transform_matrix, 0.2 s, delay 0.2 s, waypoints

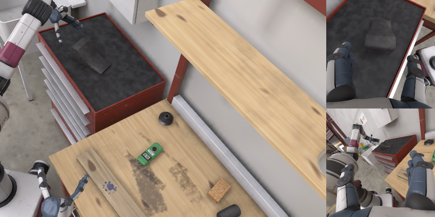R 482 -111 268, -17 98 -7, 90 13 -41, 126, tips 0 -75 145, 23 74 147, 0 74 147, -23 74 147. L 222 730 136, 65 -24 -72, -34 -94 1, 126, tips 0 76 145, 23 -74 147, 0 -74 147, -23 -74 147. Camera 703 -494 1266, 6 61 -79, 97 14 18
right matrix: 0.390 0.905 -0.170 0.482 0.132 0.128 0.983 -0.111 0.911 -0.406 -0.070 0.268; gripper: 0.126; thumb: 0.000 -0.075 0.145; index: 0.023 0.074 0.147; middle: 0.000 0.074 0.147; ring: -0.023 0.074 0.147
left matrix: 0.675 -0.343 0.653 0.222 -0.241 -0.939 -0.244 0.730 0.697 0.008 -0.717 0.136; gripper: 0.126; thumb: 0.000 0.076 0.145; index: 0.023 -0.074 0.147; middle: 0.000 -0.074 0.147; ring: -0.023 -0.074 0.147

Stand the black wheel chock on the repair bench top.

left matrix: 0.667 -0.344 0.661 0.220 -0.245 -0.939 -0.242 0.734 0.703 -0.001 -0.711 0.134
